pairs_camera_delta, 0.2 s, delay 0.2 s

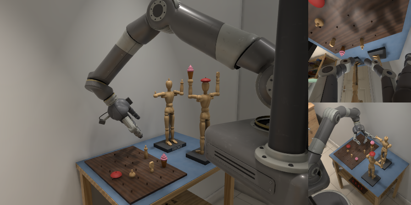R -74 131 941, 58 76 31, -20 -23 95, 25, tips 0 -25 176, 30 124 157, 0 23 178, -30 125 157. Camera 454, -3 -98 -19

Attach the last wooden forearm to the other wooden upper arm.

position x=+25 y=+41 z=+24 rotation rx=-0.1 ry=-2.5 rz=-0.5 grip=+1 thumb thumb_x=+0 thumb_y=+0 thumb_z=+0 index index_x=+0 index_y=+0 index_z=+0 middle middle_x=+0 middle_y=+0 middle_z=+0 ring ring_x=+0 ring_y=+0 ring_z=+0
